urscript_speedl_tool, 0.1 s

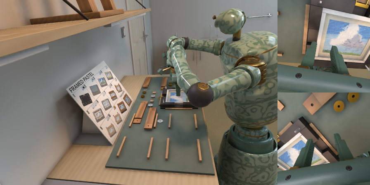R 183 436 1203, -6 99 -8, 59 10 80, 44. L 169 437 971, 5 99 12, 22 -13 97, 30. Base. Camera 531, -4 40 92, 100 10 0

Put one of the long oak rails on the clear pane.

speedl(in_tool([0.227, 0.133, -0.008, -0.10, 0.09, 1.46]), a=5) # right
rq_move(154) # right
speedl(in_tool([0.000, 0.000, 0.000, 0.00, 0.00, 0.00]), a=5) # left
rq_move(186) # left
set_base([0.000, 0.000, 0.00])
